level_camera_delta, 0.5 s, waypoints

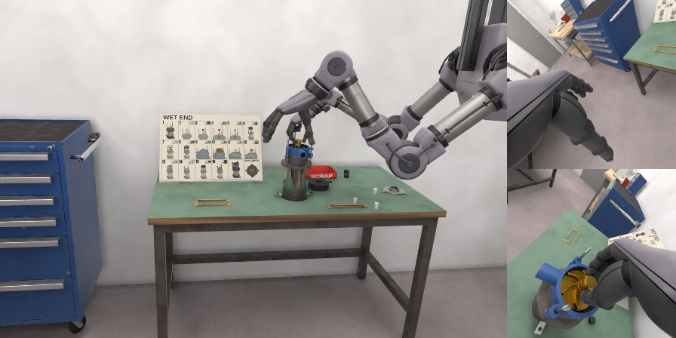R 212 390 1680, 1 100 2, -100 1 -6, 27, tips 15 26 125, 22 68 125, 5 68 125, -11 40 65, -27 39 58. L 106 240 1040, 0 100 0, 98 0 -19, 96, tips 15 12 123, 26 -105 124, 5 -106 125, -16 -106 122, -40 -102 103. Base. Camera 653, 1 30 95, 100 -4 0

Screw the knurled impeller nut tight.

R500499501498390499491t501507499i500496500m500496500r500500500l500499502 L500500500t500500500i500500500m500500500 B500500500
